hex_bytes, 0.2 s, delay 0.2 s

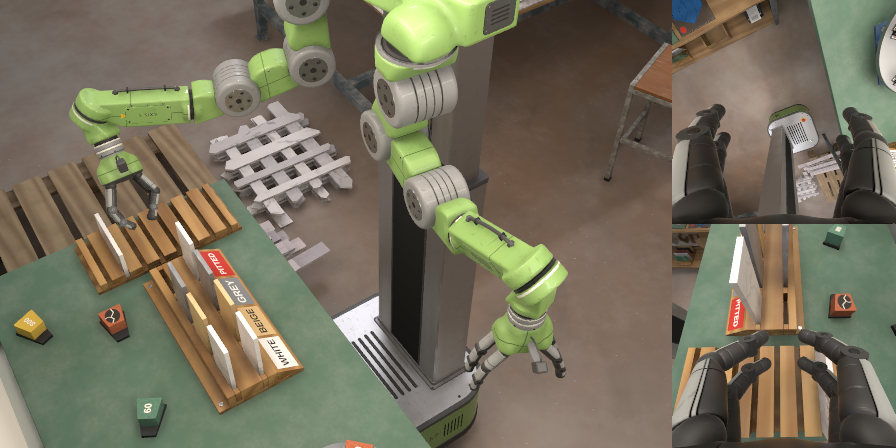R -476 1312 1255, 34 76 -55, -85 -1 -53, 32, tips 18 -24 146, 18 24 147, -18 24 147, -18 -24 146. L 256 1229 799, 0 100 0, -99 0 -14, 126, tips 18 74 147, 18 -74 147, -18 -74 147, -18 74 147. Base. Camera 1447, -3 73 68, 100 4 0

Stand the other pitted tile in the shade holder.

81491282D8084E4814BE7800800800800800800800800800800800800806800803800800800000800800800800800800800800800800800800800800800
